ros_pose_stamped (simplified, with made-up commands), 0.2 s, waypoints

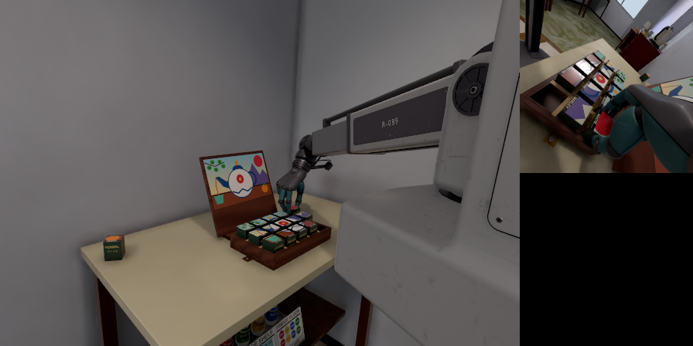R 665 -31 64, 2 0 -100, -40 92 -1, 37, tips 16 18 122, 24 70 123, 7 70 123, -8 28 64, -17 31 56. Base. Camera -142 427 390, 90 -38 -22, -38 -92 4
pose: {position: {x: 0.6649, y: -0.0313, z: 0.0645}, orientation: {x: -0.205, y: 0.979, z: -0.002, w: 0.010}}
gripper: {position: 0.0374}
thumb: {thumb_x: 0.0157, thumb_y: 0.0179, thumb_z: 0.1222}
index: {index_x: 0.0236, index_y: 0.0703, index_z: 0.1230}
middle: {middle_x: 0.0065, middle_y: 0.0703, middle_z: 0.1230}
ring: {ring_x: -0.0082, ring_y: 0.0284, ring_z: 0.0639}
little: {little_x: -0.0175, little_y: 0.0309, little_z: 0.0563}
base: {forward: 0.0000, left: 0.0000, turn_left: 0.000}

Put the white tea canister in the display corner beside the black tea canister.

pose: {position: {x: 0.6650, y: -0.0315, z: 0.0595}, orientation: {x: -0.204, y: 0.979, z: 0.002, w: 0.010}}
gripper: {position: 0.0223}
thumb: {thumb_x: 0.0161, thumb_y: 0.0288, thumb_z: 0.1202}
index: {index_x: 0.0235, index_y: 0.0648, index_z: 0.1221}
middle: {middle_x: 0.0063, middle_y: 0.0641, middle_z: 0.1211}
ring: {ring_x: -0.0085, ring_y: 0.0281, ring_z: 0.0634}
little: {little_x: -0.0168, little_y: 0.0311, little_z: 0.0569}
